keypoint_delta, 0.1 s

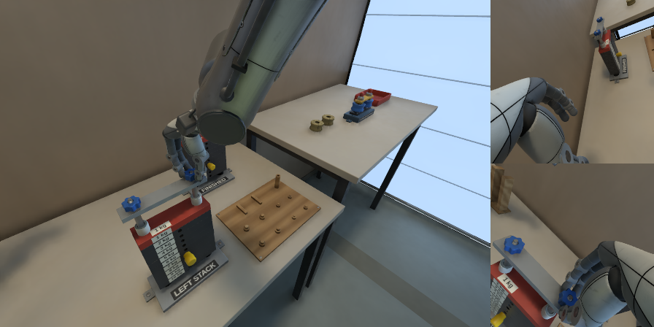R -111 267 340, 0 100 0, -81 0 58, 20, tips 15 30 134, 27 65 136, 7 67 136, -11 46 60. L -499 199 306, 1 100 -1, -24 0 -97, 62, tips 12 -12 134, 26 -90 135, 7 -90 135, -11 -43 71. Base. Head -11 36. Camera 571, 0 59 81, 100 0 0

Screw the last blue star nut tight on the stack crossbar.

R501501499505499500494500500t500499500i500501500m500501500r500499501 L500500500501500504499500495t499500500i500500500m500499500r500500500
